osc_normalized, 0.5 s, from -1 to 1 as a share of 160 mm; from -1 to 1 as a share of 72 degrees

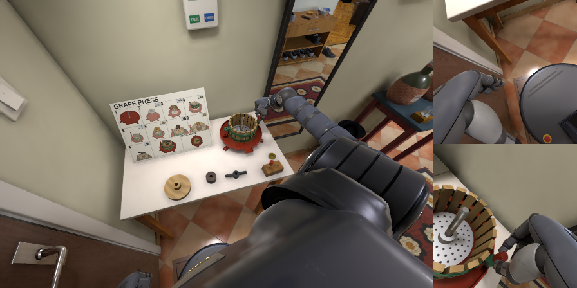R 455 -631 129, 3 -4 -100, 98 -21 4, 4, tips 15 32 124, 16 57 126, 7 45 62, -10 42 56, -22 42 51. L 180 129 60, -48 -8 -87, -87 13 47, 96, tips 15 12 123, 21 -106 124, 4 -106 125, -13 -107 122, -28 -104 102. Base. Head -39 53. Camera 89 -76 743, 48 -36 -80, -63 -78 -2

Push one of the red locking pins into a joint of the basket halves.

[0.001, 0.016, -0.029, 0.000, 0.000, 0.000, 1.00, 0.000, 0.000, 0.000, 0.000, 0.000, 0.000, 0.000, 0.000, 0.000, 0.000, 0.000, 0.000, 0.000, 0.000, 0.000, 0.000, 0.000, 0.000, 0.000, 0.000, 0.000, -1.00, 0.000, 0.000, 0.000, 0.000, 0.000, 0.000, 0.000, 0.000, 0.000, 0.000, 0.000, 0.000, 0.000, 0.000, 0.000, 0.000, 0.000, 0.000, 0.000, 0.000]
